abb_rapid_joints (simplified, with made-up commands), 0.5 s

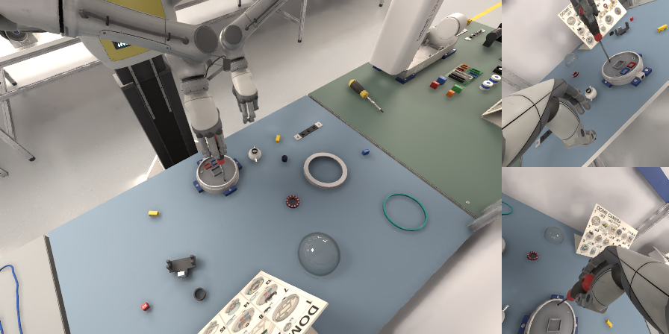R joints 111 31 -105 99 -107 73 -64, 594 5 200, 3 1 -100, 94 -35 2, 26, tips 15 28 134, 26 69 135, 7 71 135, -11 65 132. L joints 86 67 -104 142 -148 65 -79, 431 191 94, 0 0 -100, -98 20 0, 42, tips 14 -22 134, 26 -80 135, 7 -80 135, -11 -44 71. Torso joints 780. Base. Camera 1014 -154 705, -50 31 -81, 57 82 -4
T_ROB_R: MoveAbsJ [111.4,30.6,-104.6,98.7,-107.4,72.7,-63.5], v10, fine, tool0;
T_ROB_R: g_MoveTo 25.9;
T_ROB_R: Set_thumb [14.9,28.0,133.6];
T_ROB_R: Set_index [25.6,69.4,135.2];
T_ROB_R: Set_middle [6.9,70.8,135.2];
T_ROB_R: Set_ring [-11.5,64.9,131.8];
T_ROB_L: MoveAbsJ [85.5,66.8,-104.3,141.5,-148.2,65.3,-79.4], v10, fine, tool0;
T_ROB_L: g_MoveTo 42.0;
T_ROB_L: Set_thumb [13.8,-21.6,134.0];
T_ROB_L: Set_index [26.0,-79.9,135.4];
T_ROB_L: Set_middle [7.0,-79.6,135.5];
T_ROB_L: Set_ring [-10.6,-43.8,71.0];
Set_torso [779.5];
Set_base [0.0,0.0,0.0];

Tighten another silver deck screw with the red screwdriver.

T_ROB_R: MoveAbsJ [111.1,27.9,-104.4,95.2,-103.8,78.1,-57.2], v30, fine, tool0;
T_ROB_R: g_MoveTo 11.0;
T_ROB_R: Set_thumb [8.9,46.0,128.6];
T_ROB_R: Set_index [23.5,58.3,132.0];
T_ROB_R: Set_middle [7.4,65.5,133.8];
T_ROB_L: g_MoveTo 41.8;
T_ROB_L: Set_thumb [14.0,-21.6,134.1];
T_ROB_L: Set_index [26.0,-79.4,135.3];
T_ROB_L: Set_middle [7.0,-79.1,135.4];
T_ROB_L: Set_ring [-10.7,-43.8,71.1];
